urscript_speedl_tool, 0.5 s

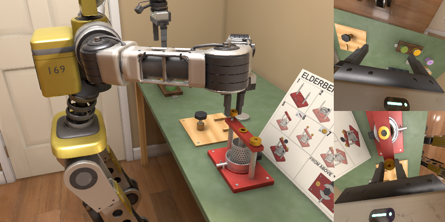R 193 447 843, 0 100 1, -95 0 -31, 29. L -37 323 1229, 0 100 0, -28 0 96, 110. Base. Camera 1417, -1 46 89, 100 3 0

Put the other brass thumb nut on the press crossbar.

speedl(in_tool([0.000, 0.000, 0.022, 0.00, 0.00, 0.00]), a=5) # right
rq_move(212) # right
speedl(in_tool([0.000, 0.000, 0.000, 0.00, 0.00, 0.00]), a=5) # left
rq_move(0) # left
set_base([0.000, 0.000, 0.000])
